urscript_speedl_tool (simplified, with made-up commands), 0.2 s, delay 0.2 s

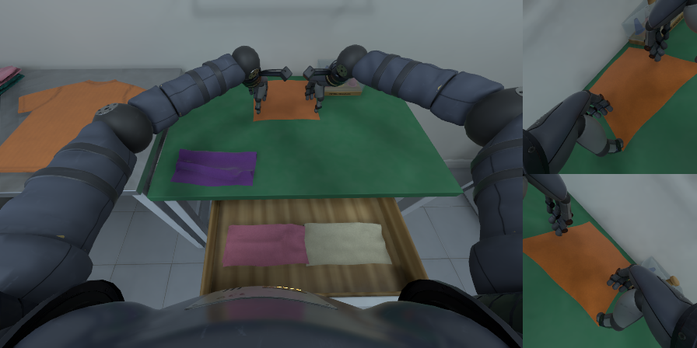R 185 454 596, 0 100 0, -24 0 97, 56, tips 15 11 124, 21 82 125, 4 82 126, -13 83 122, -28 85 109. L -3 453 589, 0 100 0, -21 0 -98, 56, tips 15 -11 124, 21 -82 125, 4 -83 125, -12 -83 122, -28 -85 109. Base. Head 0 57. Camera 1263, 0 84 54, 100 0 0

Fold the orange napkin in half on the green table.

right: speedl(in_tool([-0.004, 0.009, 0.047, 0.00, 0.00, 0.00]), a=5)
right: rq_move(106)
right: set_thumb([0.000, 0.000, 0.000])
right: set_index([0.000, 0.000, 0.000])
right: set_middle([0.000, 0.000, 0.000])
right: set_ring([0.000, 0.000, 0.000])
right: set_little([0.000, 0.000, 0.000])
left: speedl(in_tool([-0.002, -0.009, 0.046, 0.00, 0.00, 0.00]), a=5)
left: rq_move(106)
left: set_thumb([0.000, 0.000, 0.000])
left: set_index([0.000, 0.000, 0.000])
left: set_middle([0.000, 0.000, 0.000])
left: set_ring([0.000, 0.000, 0.000])
left: set_little([0.000, 0.000, 0.000])
set_base([0.000, 0.000, 0.00])
set_head([0.00, 0.00])
